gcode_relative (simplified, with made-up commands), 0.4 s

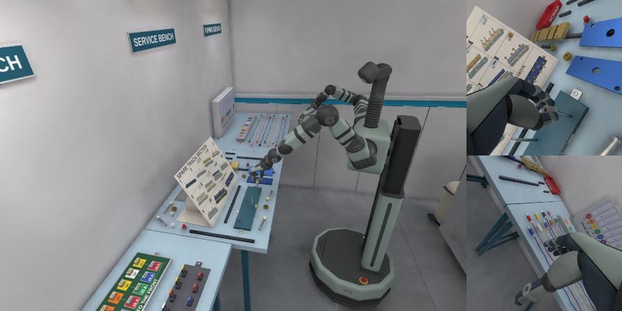R 436 -375 149, 0 -1 -100, 90 43 -1, 81, tips 13 -10 103, 18 89 104, 3 90 105, -11 90 102. L 545 341 84, 1 0 -100, -100 8 -1, 9, tips 12 -28 105, 20 -47 105, 5 -50 105, -9 -36 47. Base. Camera 148 1378 842, 40 -78 -48, -90 -43 -6

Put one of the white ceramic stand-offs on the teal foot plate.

T2 G91 G1 X0.0 Y-0.4 Z-37.8 A-0.3 B0.3 C-0.1 S0.0
T2 M100 (thumb) 0.3 -0.8 0.0
